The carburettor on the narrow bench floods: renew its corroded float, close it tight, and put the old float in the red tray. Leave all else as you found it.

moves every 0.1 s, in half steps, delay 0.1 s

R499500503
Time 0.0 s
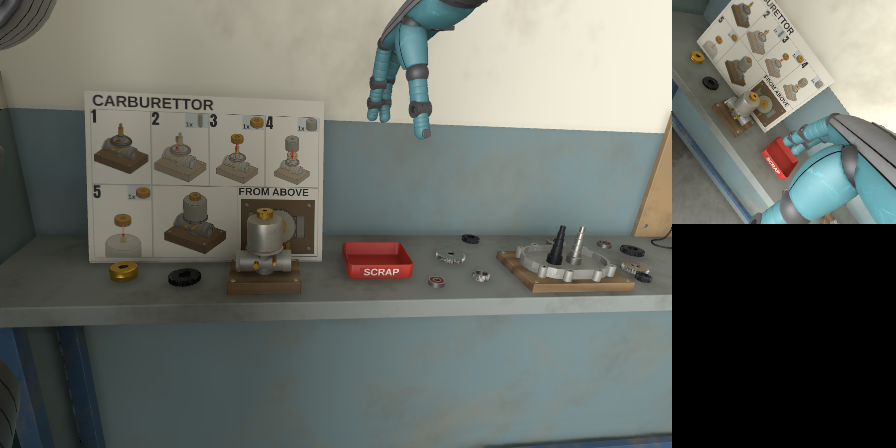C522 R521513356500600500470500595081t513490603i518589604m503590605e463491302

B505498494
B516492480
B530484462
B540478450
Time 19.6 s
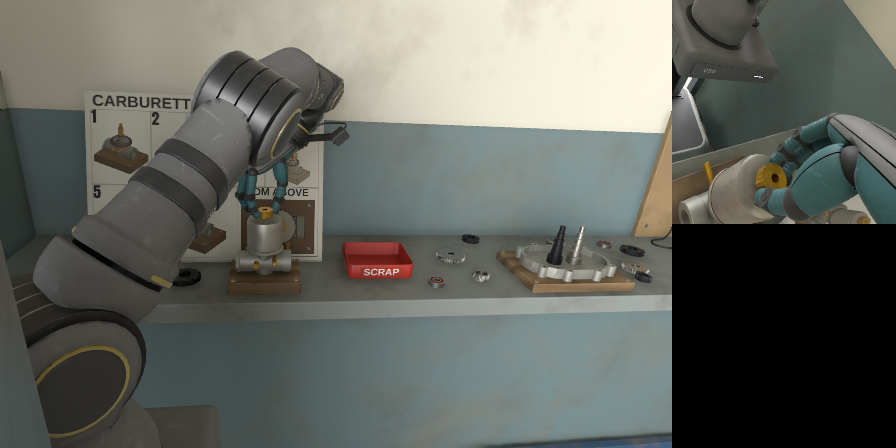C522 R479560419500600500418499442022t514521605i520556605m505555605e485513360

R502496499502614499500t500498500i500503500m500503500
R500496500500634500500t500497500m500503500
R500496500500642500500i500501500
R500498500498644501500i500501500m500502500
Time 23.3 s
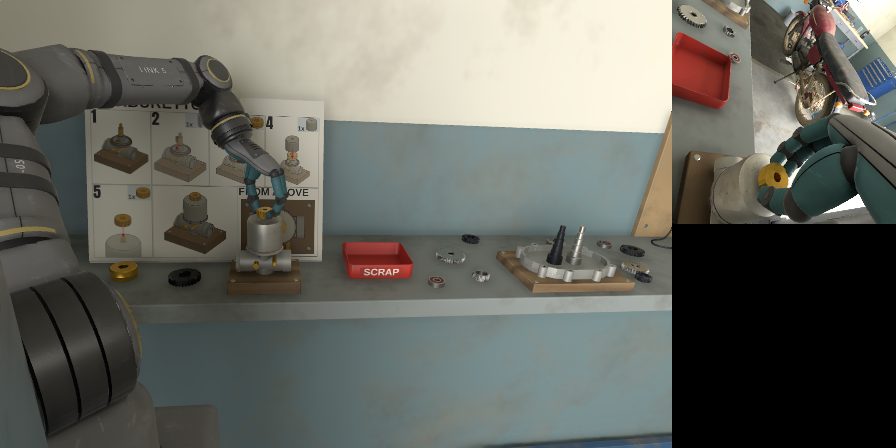C522 R479560419500600500586500449020t513524604i520557605m505556604e423515358

R503496500502356499500
R503496500502356499500e573402374
R503496500502356499500
R502496503500358500500
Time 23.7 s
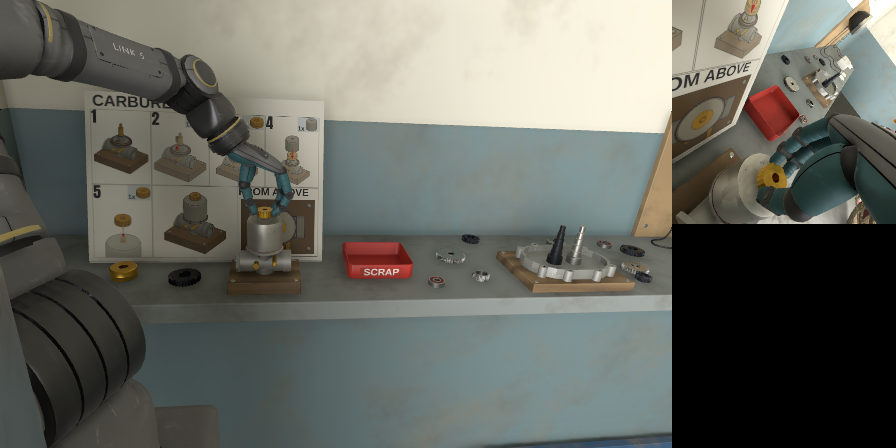C522 R479559418500600500593500537019t514524604i520556605m505555605e424500337

R502500503500366500500
R501502504500374500500
R501502504500382500500
R500500503500384500500t499516495
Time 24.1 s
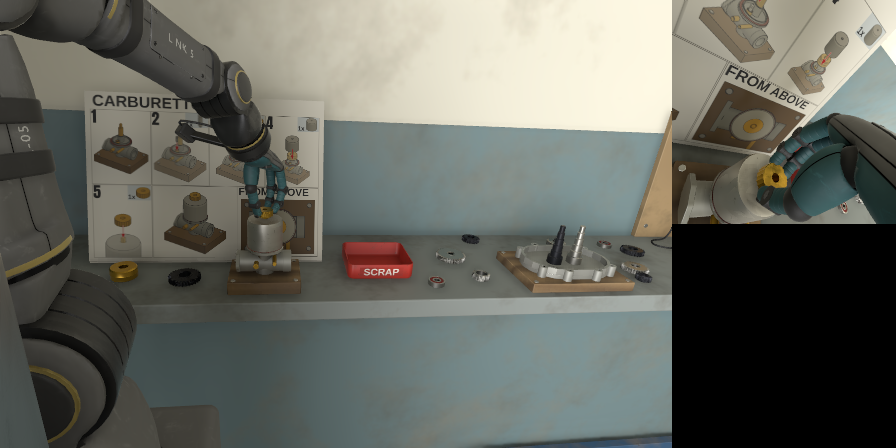C522 R479559418500600500542501591019t514524604i520556605m504555605e447489323

R500500503502384499500
R500500503502374499500
R501498504503366500500
R501498504501358502500
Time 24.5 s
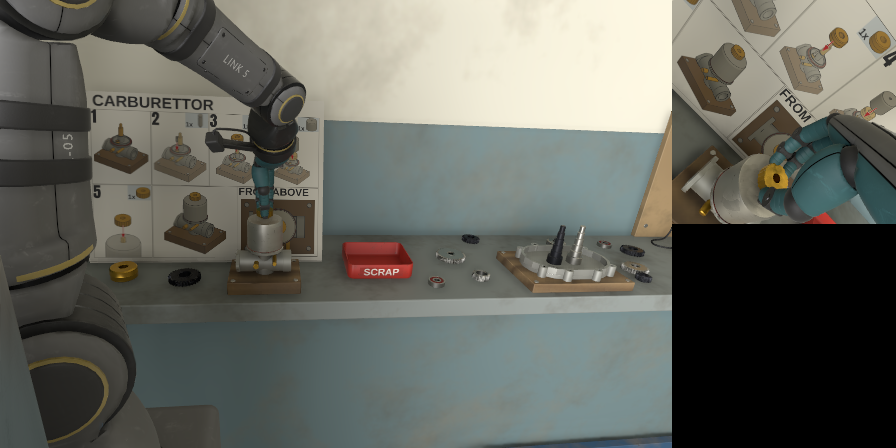C522 R480560418500600499476501597019t512524604i520556605m504555605e458489325

R500498503501356502500
R500498503501354502500
R500498503501356502500
R500498503501356502500
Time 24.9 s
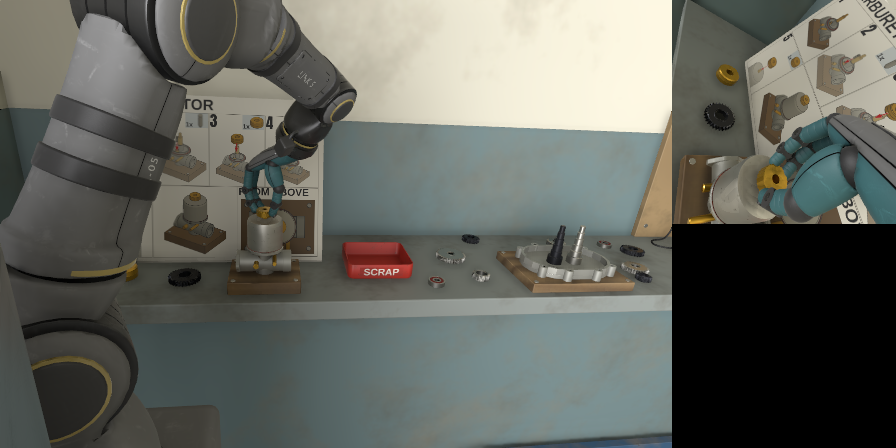C522 R480559418500600500419501558019t512523604i520555604m504555605e474494336

R500498500500356500500
R500498500500356500500
R500498500500364500500
R500498500500402500500
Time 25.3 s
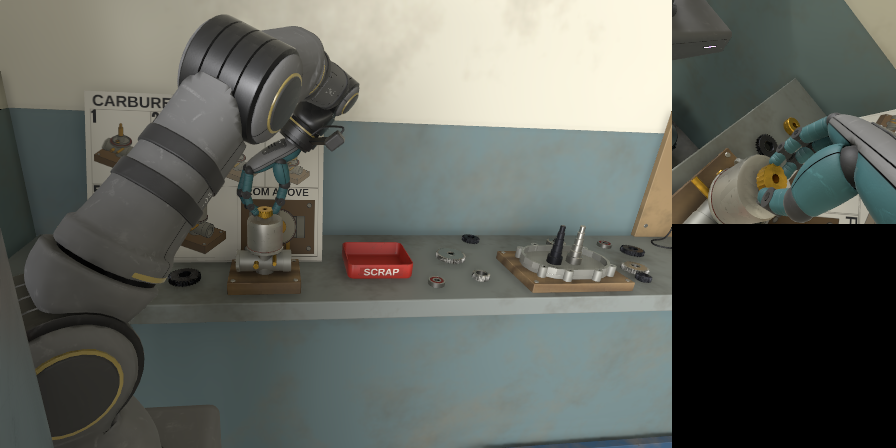C522 R479559419500600500405500470019t513523604i520555604m505555605e485506352

R500498500499446498500
hold
hold
hold
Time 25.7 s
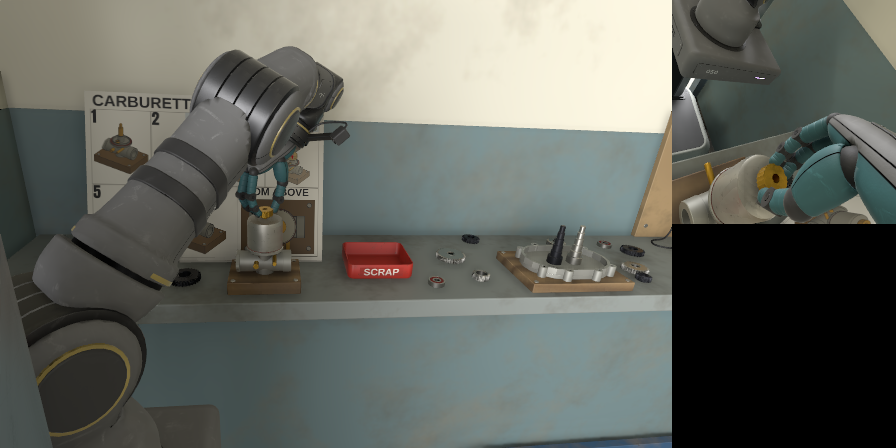C522 R479560419500600500420499440019t513523604i520555605m505555605e484513360

R500496500t500513496i499496499m500496498
R500494500502504499500t500505499i500499500m500498499
R500494500502522499500t500499500i500501500m500501500
R500496500502546499500t500499500i500501500m500501500
R500496500499582498500t500498500i500502500m500502500
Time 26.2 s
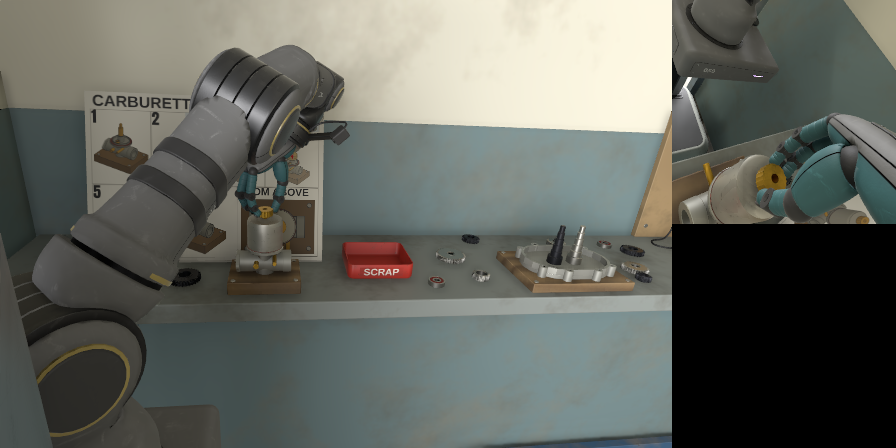C522 R479559419500600500417500445022t513521605i520557605m504556605e484513360

R500498500500614500500t500498500i500502500m500503500
R502498499500634500500t500497500i500503500m500503500
R502498499500642500500i500501500
R502498499500644500500m500502500
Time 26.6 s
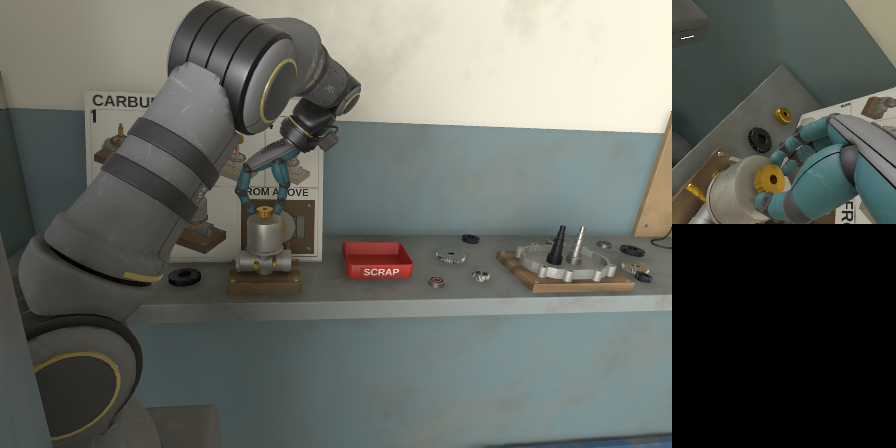C522 R479559419500600500400500494027t513519605i520559605m505558605e484504349

R503500500500646500500i500501500
R503500500500646500500m501502500
R503502500500644500500
R503502500500640500500
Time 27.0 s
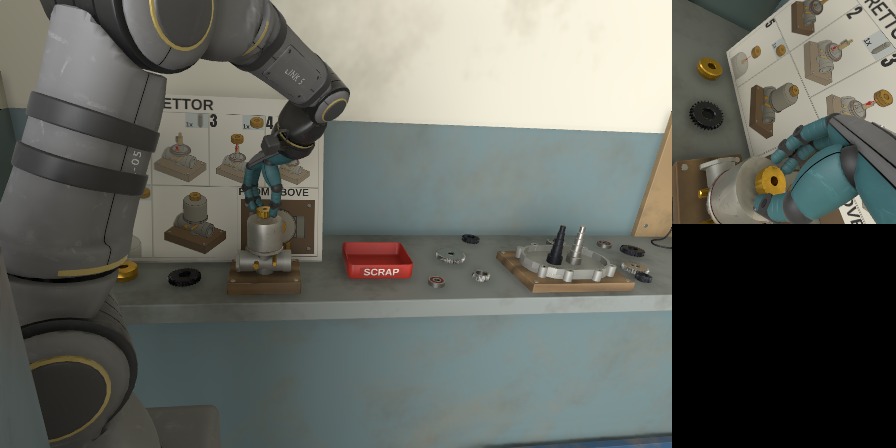C522 R479559419500600499428501569030t513518604i520560605m505560605e471492333

R500500500502636499500
R501498502502628499500
R500496503503622498500i500501500e426500474
R500496503502620499500e418506498
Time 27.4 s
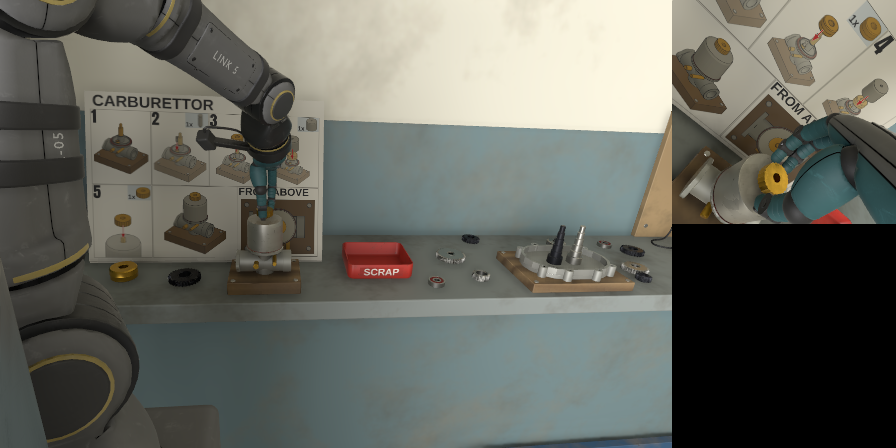C522 R480559418500600499507501600031t513518604i520560605m505561605e456489323

R500498503502624499500
R500500503502630499500e383530550
R502502503502636499500
R502506503500640500500
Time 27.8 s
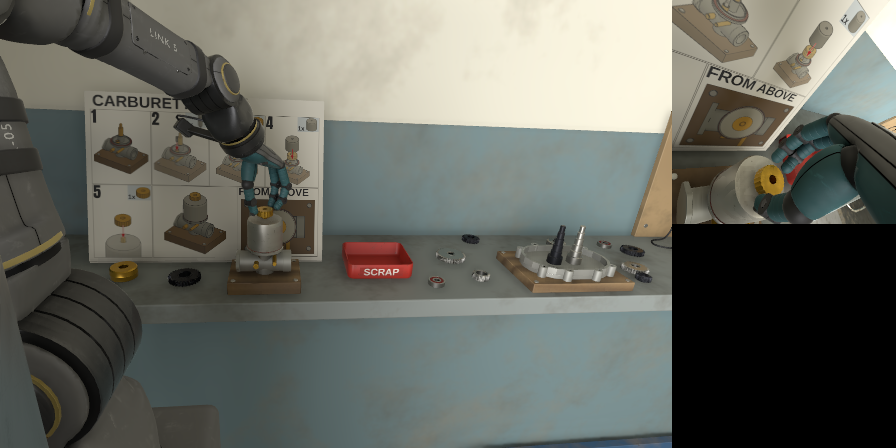C522 R479558418500600500570500572031t513518604i520561605m505561605e441490325

R501508502500644500500
R500508503500644500500
R498506501500644500500
R498506501500644500500
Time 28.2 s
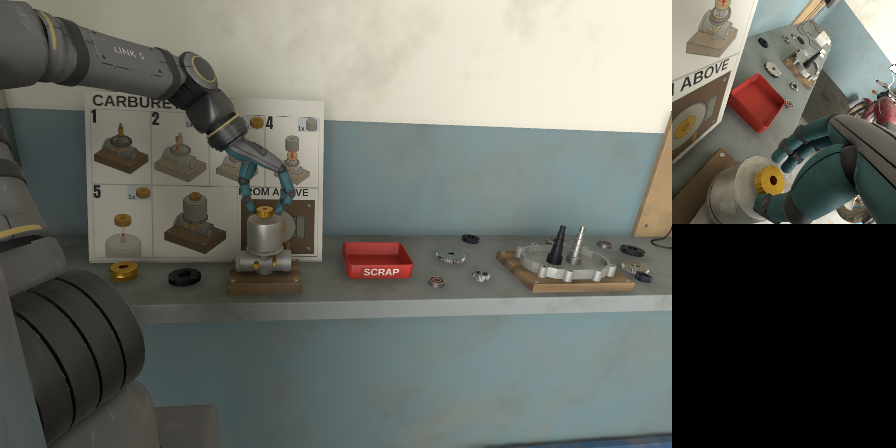C522 R480559419500600500600500508031t513518604i520561605m505561605e422503342

R500504500500644500500
R500504500498634501500e566566608
R502500499498594501500
R502498499498550501500
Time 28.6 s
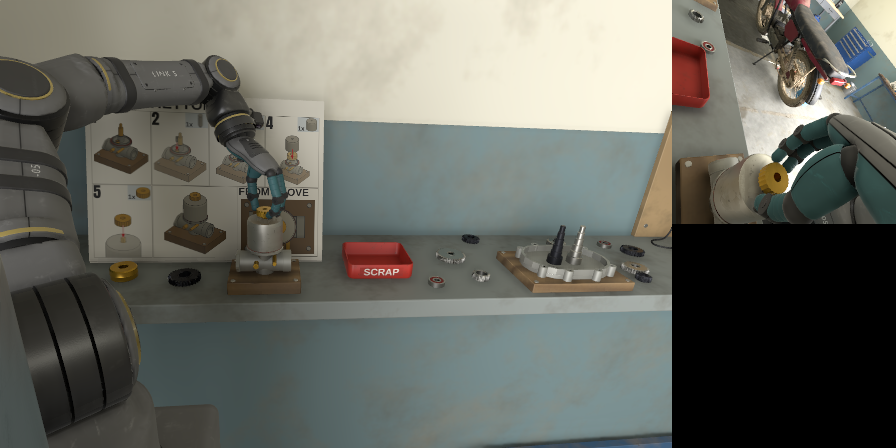C522 R479560419501600500569500427031t513518605i520561605m505561605e425518363

hold
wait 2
Rt500501500
R502498499500498500500t500506500i500495500m500494500
R502500499500496500500t500512500i500489500m500489500
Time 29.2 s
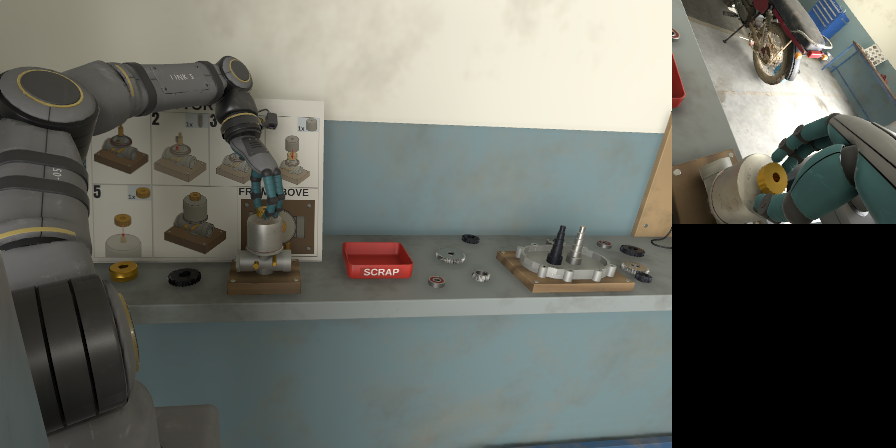C522 R479560419500600500558500419031t513518604i520561605m505561605e430520367

R502500499500492500500i500489500m500489500
R502500499501488502500t500503499i499501500m500500499
R501500502501472502500t501510496i498499498m500498497
R501500502500454500500t502517494i498496498m499495497
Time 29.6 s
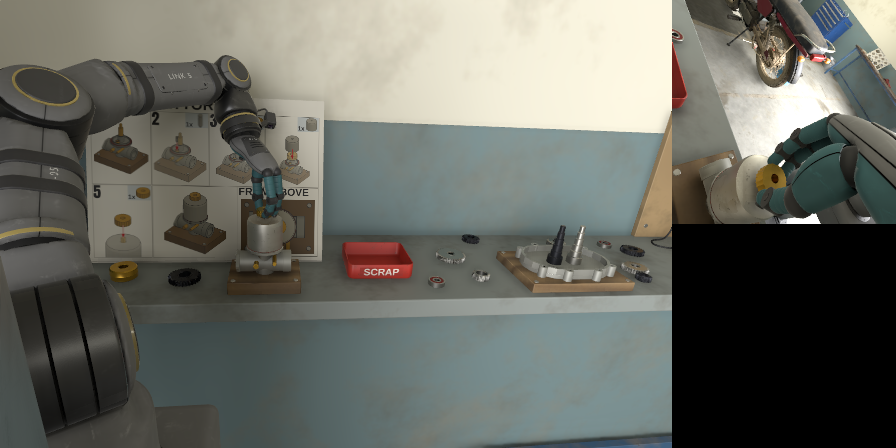C522 R479559418500600500561500421021t513522606i521556606m506555606e429520367

R502498499500420500500i499494498m499493497
R502498499500390500500t501516495i499492498m500492497e458436405
R502498499500368500500
R503498500500360500500t500516495
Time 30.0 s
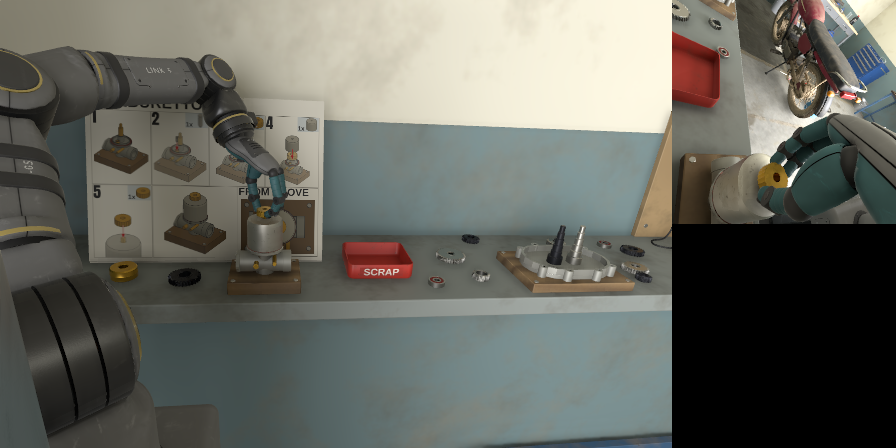C522 R479560419500600500581500442020t513524604i520557605m505556605e423514358

R503498500502358499500
R503496500502356499500e575406374
R503496500502358499500
R502498503500362500500
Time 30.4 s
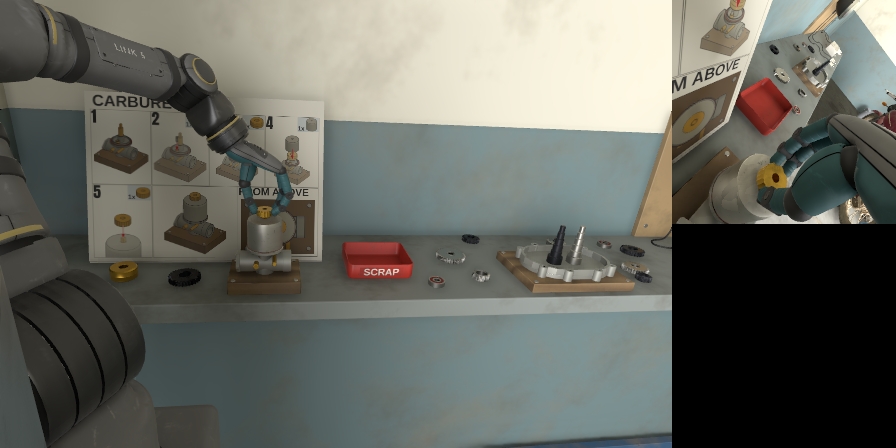C522 R479559418500600500596500527020t513524604i520556605m505556605e426499337

R502500503500370500500
R502502503500378500500
R500502503500386500500
R500500503502390499500
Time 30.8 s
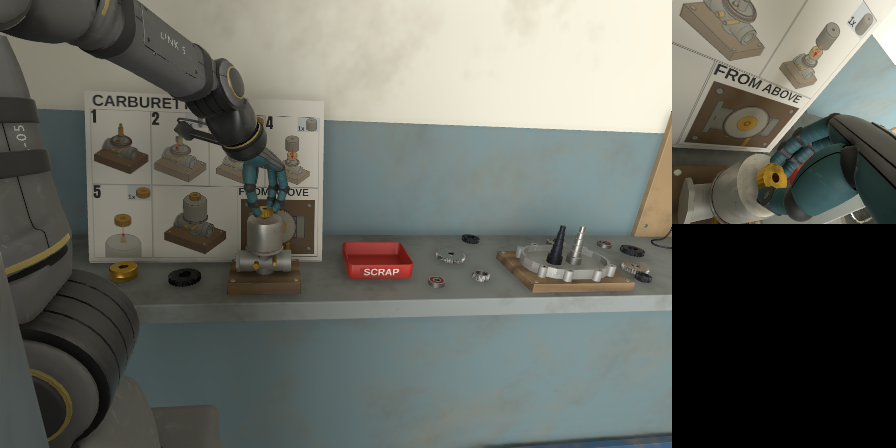C522 R479559418499600500551501586020t513524604i520556605m505556605e447489323

R500500503502390499500
R501498502502380499500
R500498503503370500500
R501498504501360502500
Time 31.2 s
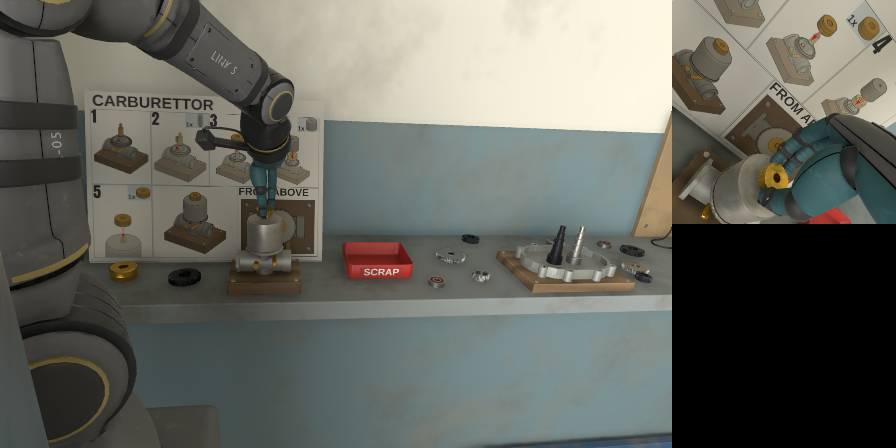C522 R480559418500600499491501600020t512524604i520556605m505556605e457489324

R500498503503356500500
R500498503503356500500
R500498503501356502500
R500498503500356500500
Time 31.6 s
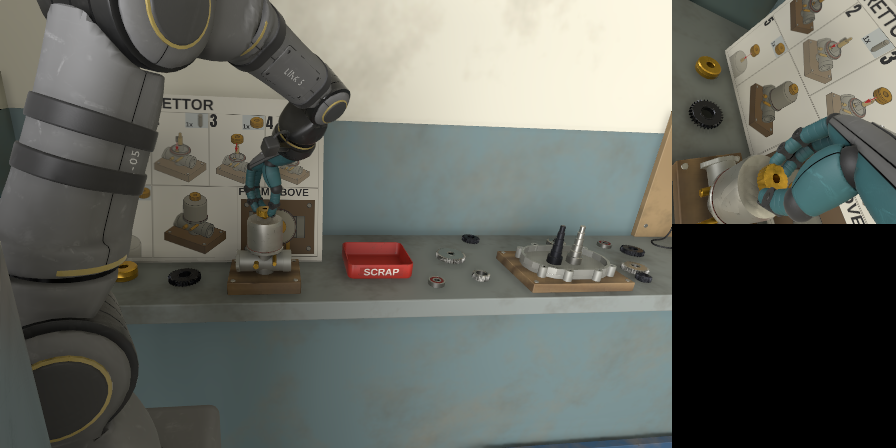C522 R480559418500600500422500563020t512523604i520556605m505555604e473493335

R500498500500356500500
R500498500500356500500
R500498500500358500500
R500498500499390498500
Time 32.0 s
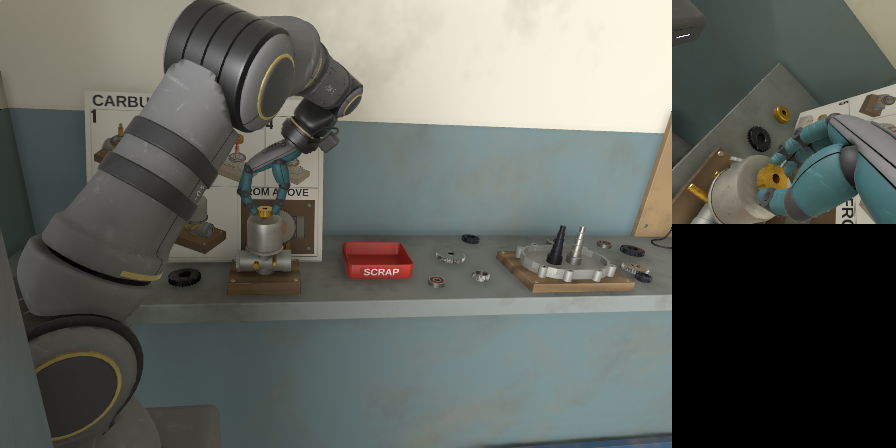C522 R480559419500600500401500486020t513523604i520555605m505555604e484505351

R500498500499434498500
hold
hold
hold
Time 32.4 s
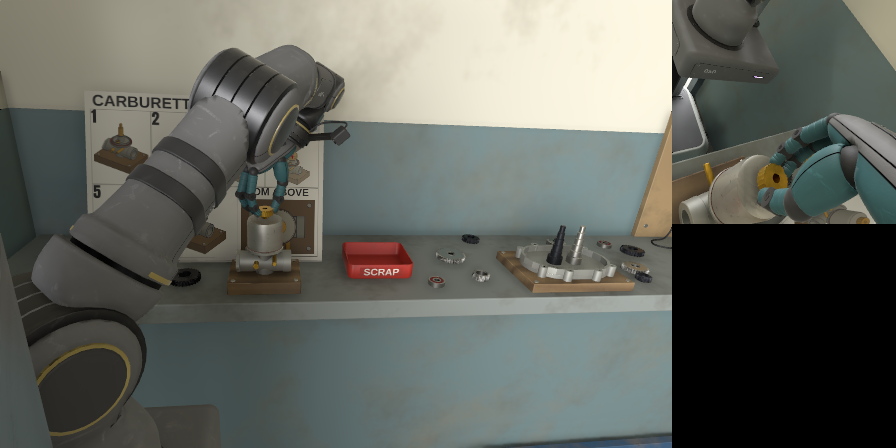C522 R479559419499600500419499441020t513523604i520555605m505555604e484513360

R500496500t500516495i500495499m500494499
R500496500502504499500t500507498i500498499m500497499
R500496500502522499500t500499500i499500500m500500499
R500496500500546497500t500499500i499501500m500501500
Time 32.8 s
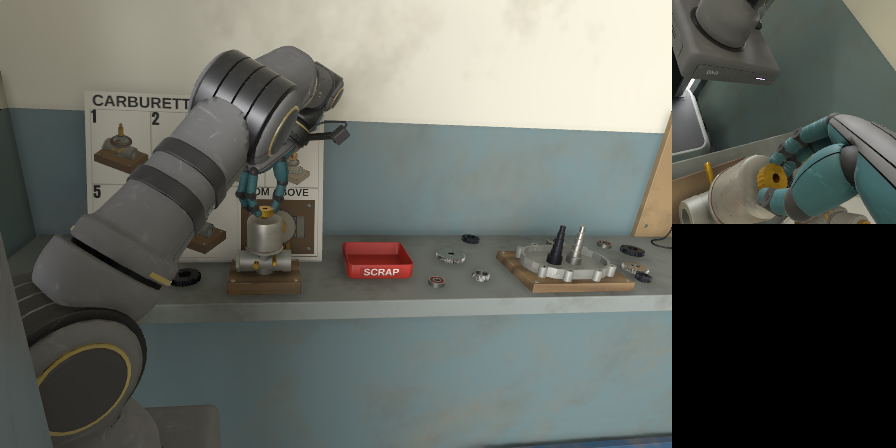C522 R479559419499600500420499440020t513523604i520556605m505555605e484513361

R500496500500582497500t500499500i500502500m500502500
R500498500500614500500t500499500i500502500m500502500
R502498499500634500500t500497500i500503500m500503500
R502498499500642500500t501498500i500501500m500502500
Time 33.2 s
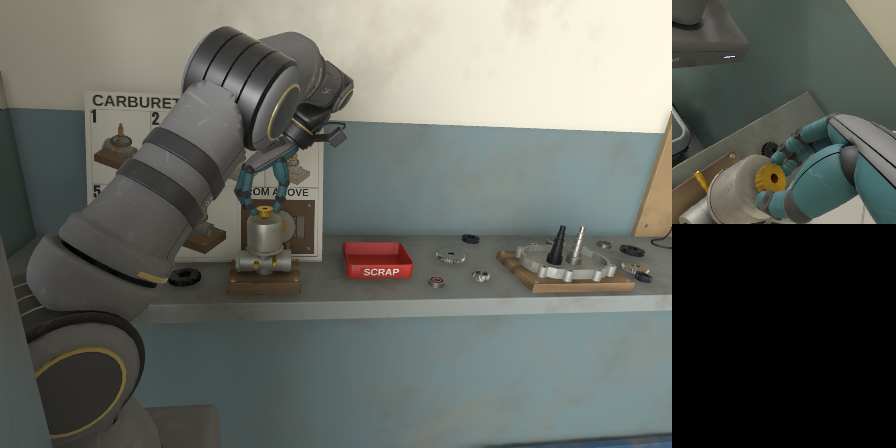C522 R479559419501600500406501466024t512521605i520558605m505557605e485507353

R502498499500646500500
R501500502500646500500t500499500i500501500m500501500
R503500500500646500500t500499500
R503502500500644500500m500501500
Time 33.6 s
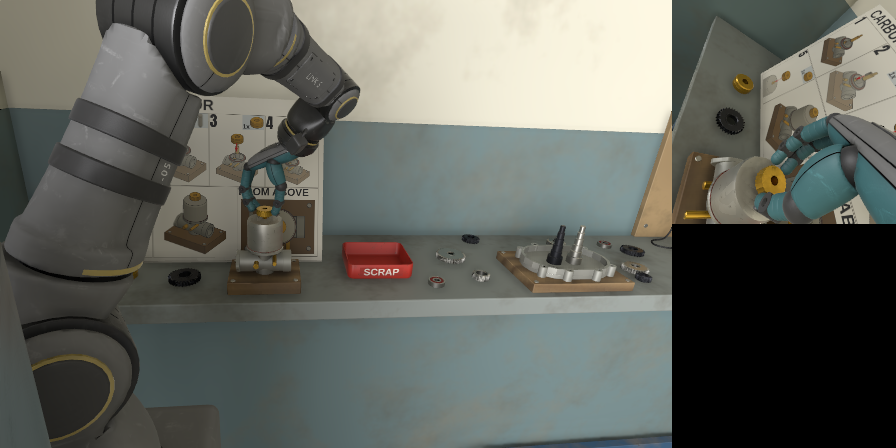C522 R479559419500600499415501553029t513518605i520559605m505559605e475494337

R502502499502642499500
R502500499502638499500
R501498502502632499500m500501501e420494456
R500496503502624499500e425500477
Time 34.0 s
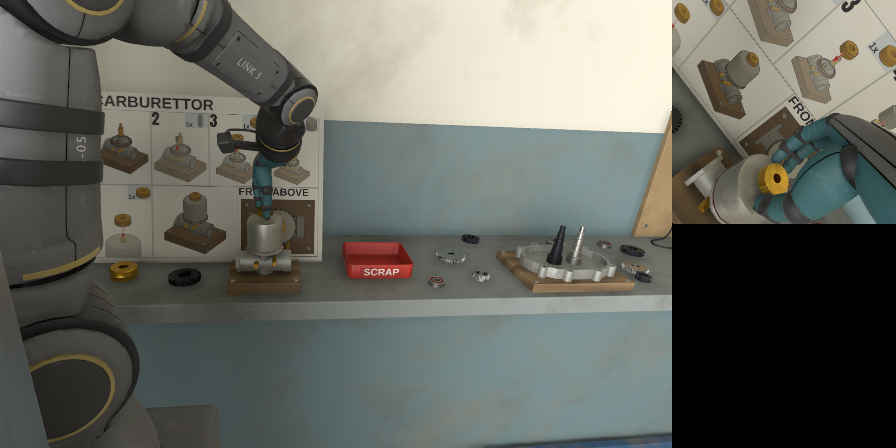C522 R480559418500600499481501598030t513518605i520560605m505560605e458489325

R501498504502620499500i500501500
R500498503502620499500e417512521
R501498504502626499500
R502500503502634499500e377546572
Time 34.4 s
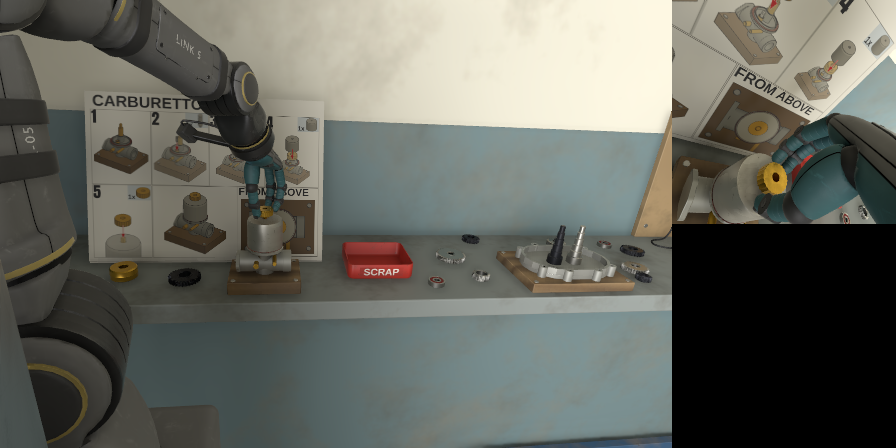C522 R479559418500600499548501588031t513518605i520561605m506561606e447489323

R502504503502640499500
R500508503502644499500
R498508501500644500500
R498508501500644500500
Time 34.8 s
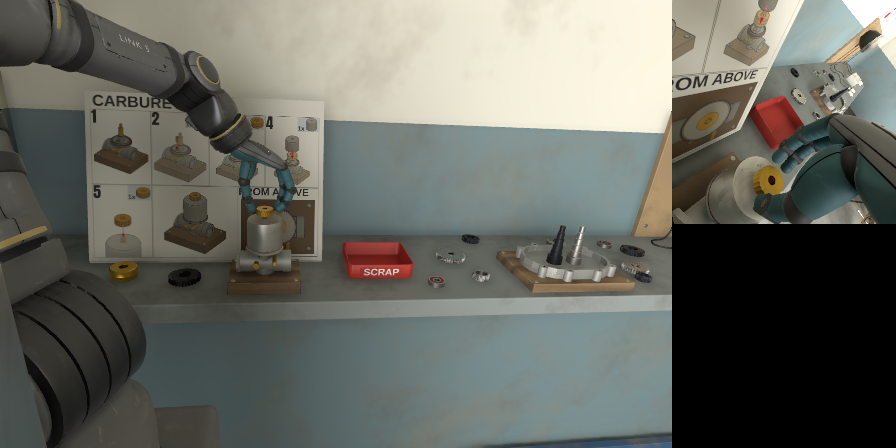C522 R480558419500600500596500529031t513518605i520561605m506561606e427499336

R500506500498644501500
R500504500498644501500e538584627
R500502500498634501500
R502500499498594501500
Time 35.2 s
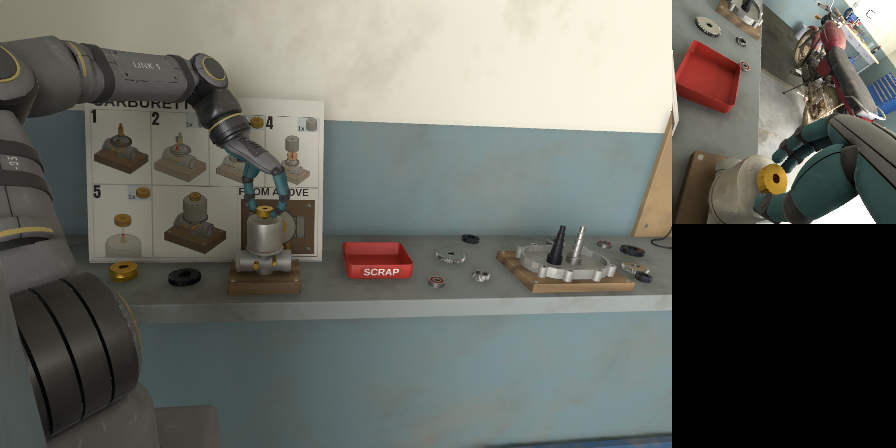C522 R479559419500600500586500449031t513518605i520561605m506561606e423514358

hold
hold
hold
hold
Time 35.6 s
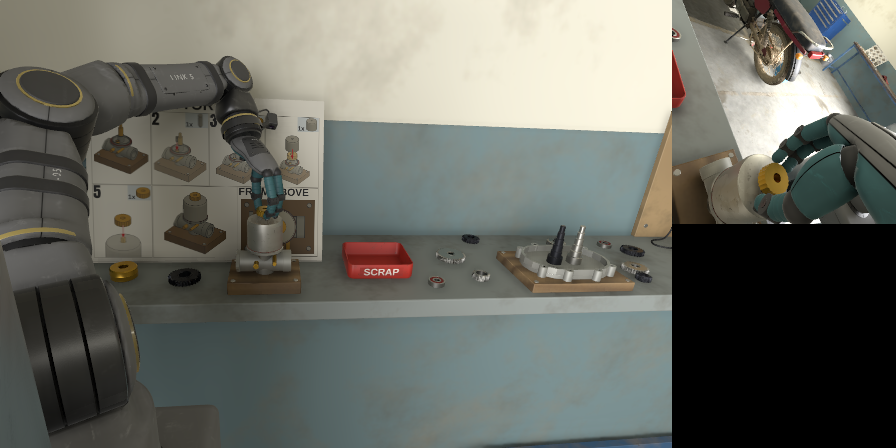C522 R479560419500600500558500419031t513518605i520561605m506561606e430520367

R501498502500498500500t500504500i500498501m500496500
R501498502500496500500t500509500i500492501m500490500
R501500502500492500500t500511500i500489500m500489500
R500500500500488500500t500505500i500493500m500496500
R500500500500472500500t500504499i500497499m500496498
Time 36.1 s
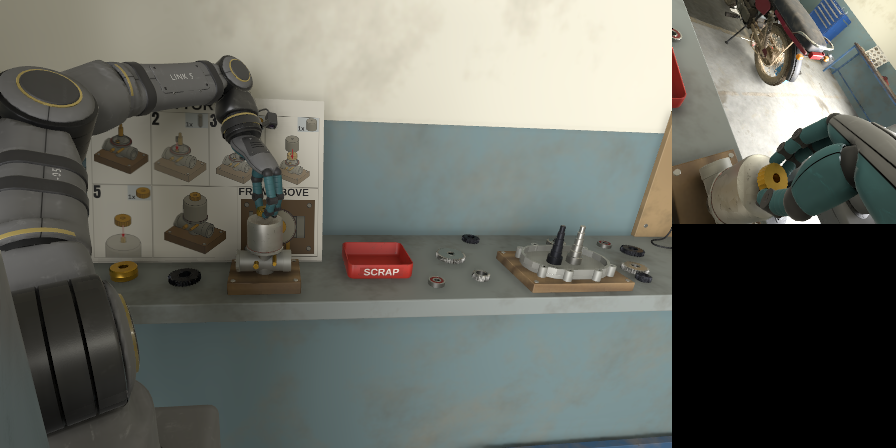C522 R480559419500600500559500420021t513522605i520556606m506556607e430520367

R501500502500454500500t501511497i499495498m500494497
R501500502500420500500t501517494i499491497m499491496e459456434
R501498502500390500500t501519494i499490497m499490496
R500498500500368500500t501518494
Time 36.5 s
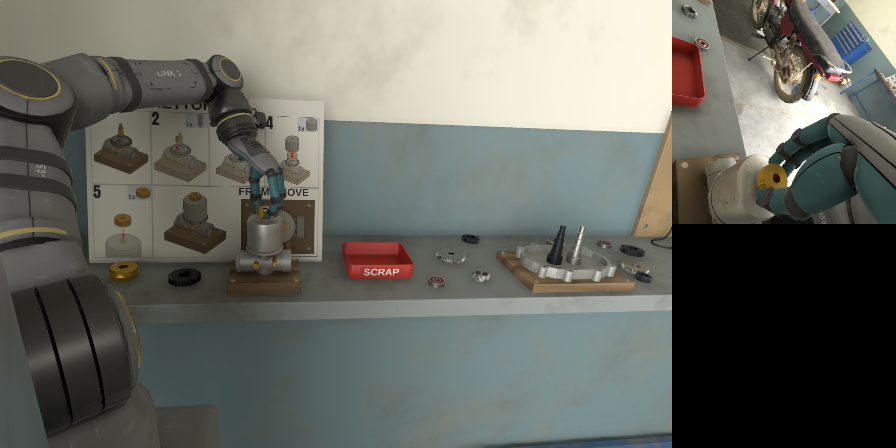C522 R480559419500600500572500431020t513523605i520556606m506555606e426517362

R500498500500360500500
R503498500500356500500i498491497e535404368
R503498500502356499500
R501496502502358499500
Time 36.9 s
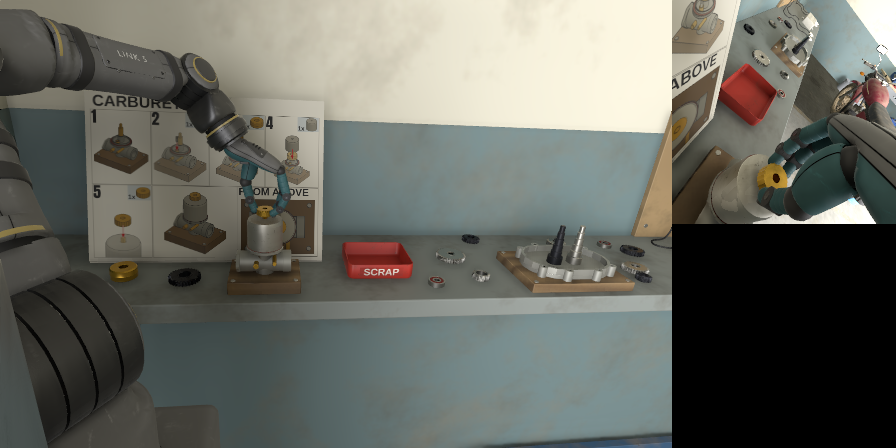C522 R479559419500600500600500507019t513523605i521555606m505555606e423503343

R501498502500362500500
R501500502500370500500
R501502502500380500500
R500502503500386500500
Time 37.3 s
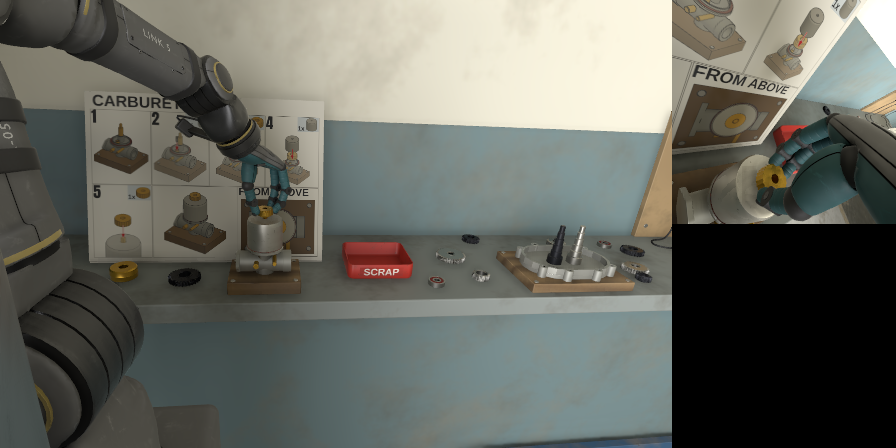C522 R479559418500600500572500570019t513523605i520555606m505555606e442490325

R500500503500388500500
R501500502500388500500t500516495i499492498m500491496
R501498502502380499500t500512496i499494498m501493497
R500498503503370500500
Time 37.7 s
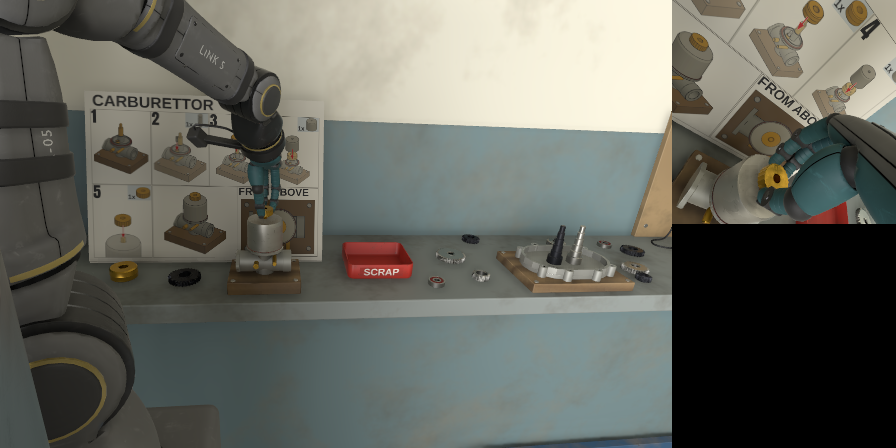C522 R479559418500600499515501599019t513523605i520555605m505555606e454489323

R500498503503362500500t500514496i499493498
R501498502503358500500
R500498500501356502500t501517495m500492497
R500498500500356500500t501519494i499493498
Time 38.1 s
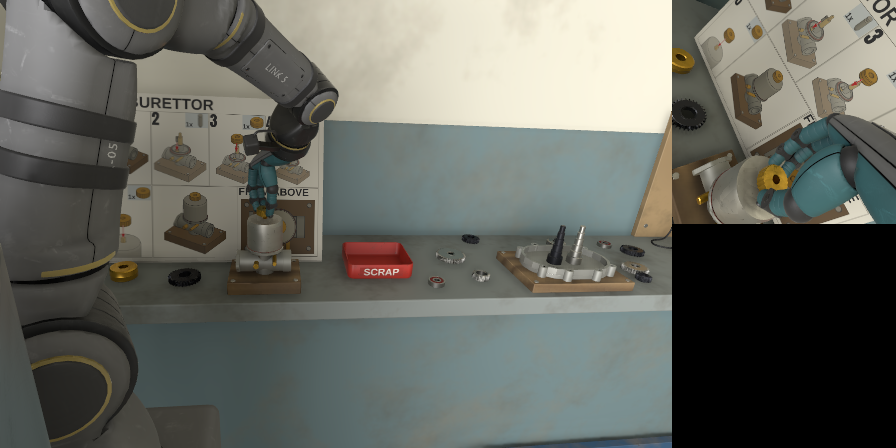C522 R479559419500600500437500578020t512522604i520554605m506555605e468491332

R501498502500356500500m499491497
R501498502500356500500
R501498502500356500500
R501498502500358500500
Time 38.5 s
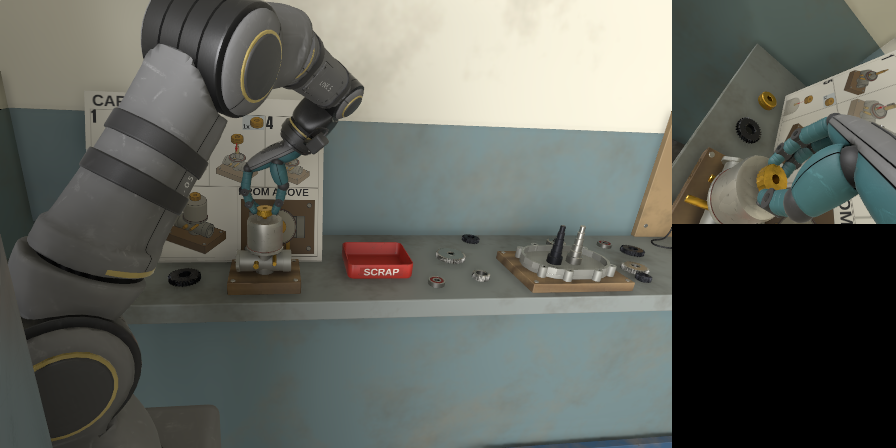C522 R479559419500600500400500506019t513522604i520554605m505554606e483502346

R501496502500390500500
R500496500500434500500
hold
hold
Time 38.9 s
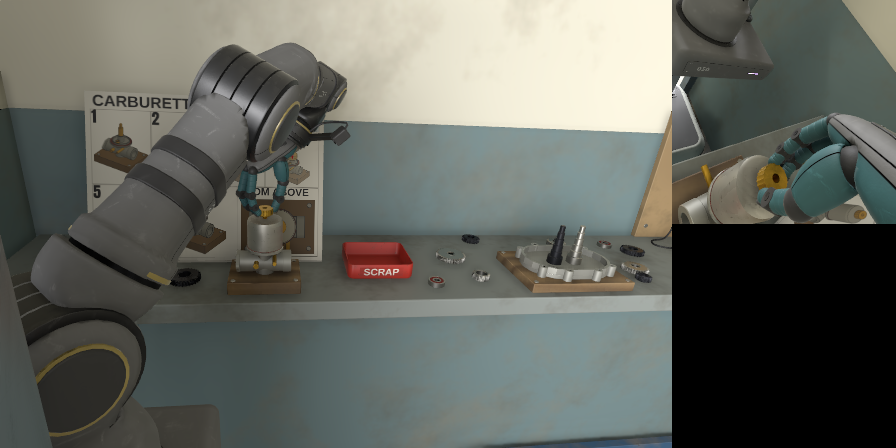C522 R479559419499600500418499443019t513523604i520555605m505554606e484513360

hold
hold
Rt500512497i499494499m500494498
R500496500500504497500t500503500i500499500m500499500
R500496500499522498500t500499500i500501500m500501500
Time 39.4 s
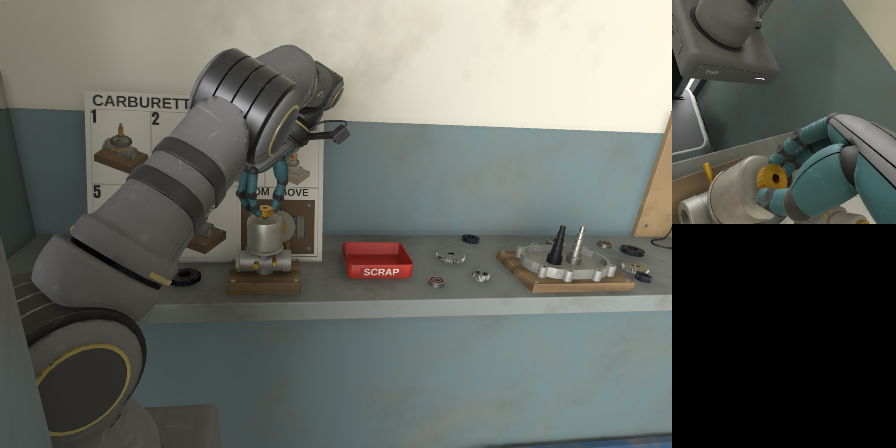C522 R479559419500600500420500441020t513523604i520555606m505555606e484513360

R501496502500546500500t500499500i500501500m500501500
R500498500500582500500t500498499i500502499m500502499
R500498500502612499500t500498500i500503500m500502500
R500498500500634500500t500496500i500505500m500506500
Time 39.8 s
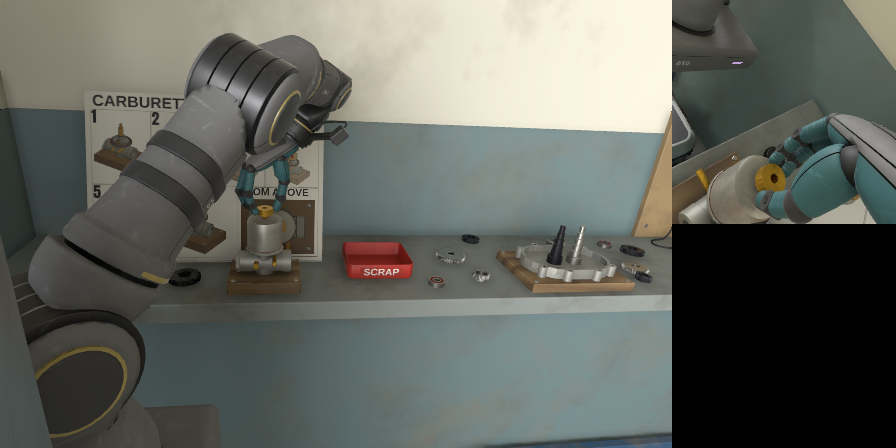C522 R479559419500600500409500459024t513520604i521557605m505557606e485510356

R500500500500642500500i499503500m500504500
R502500499500644500500t500499500
R502500499500644500500
R503500500500644500500m500500499
